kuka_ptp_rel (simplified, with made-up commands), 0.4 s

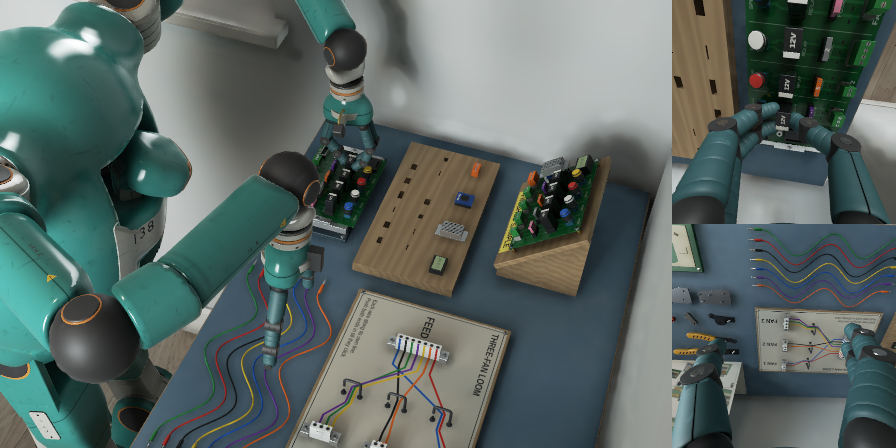R joints 93 66 -66 113 103 -95 -22, 400 -180 262, 0 0 -100, 0 100 0, 126, tips 0 -75 146, 12 74 147, -12 74 147. L joints 89 94 -110 117 84 -51 40, 362 406 61, 9 1 -100, -99 4 -9, 8, tips 0 12 145, 12 -13 146, -12 -13 146. Torso joints 488. Base. Camera 654 -1151 1357, -14 72 -68, 97 24 5

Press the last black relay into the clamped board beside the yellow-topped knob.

R: PTP_REL {A1 0.14, A2 -0.11, A3 0.01, A4 -0.10, A5 0.01, A6 -0.08, A7 0.05}
L: PTP_REL {A1 -1.70, A2 -0.99, A3 -0.36, A4 -0.73, A5 -1.42, A6 1.81, A7 0.73}
L: GRIP(0.0)
